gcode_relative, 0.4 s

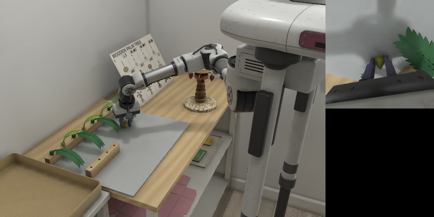R 804 -9 23, 25 -12 -96, 43 90 0, 26. Base. Camera -159 865 774, 57 -68 -46, -76 -64 -1

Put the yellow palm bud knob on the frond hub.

G91 G1 X-3.5 Y-0.4 Z2.4 A0.0 B0.0 C0.0 S0.0
